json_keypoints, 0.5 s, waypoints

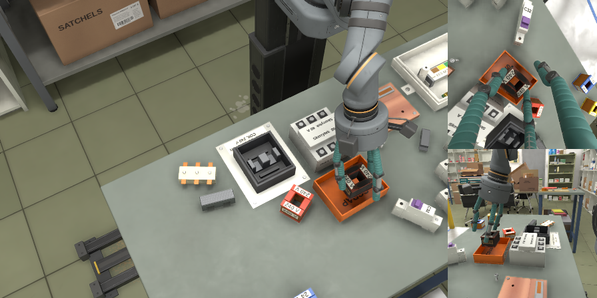R 574 -250 1120, 33 0 -94, 94 -1 33, 72. Camera 876 -695 2072, -48 20 -86, 47 88 -5
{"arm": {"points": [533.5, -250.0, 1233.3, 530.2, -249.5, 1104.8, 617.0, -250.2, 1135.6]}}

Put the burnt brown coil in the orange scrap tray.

{"arm": {"points": [525.9, -251.7, 1227.7, 523.8, -251.2, 1099.6, 608.2, -251.2, 1129.5]}}
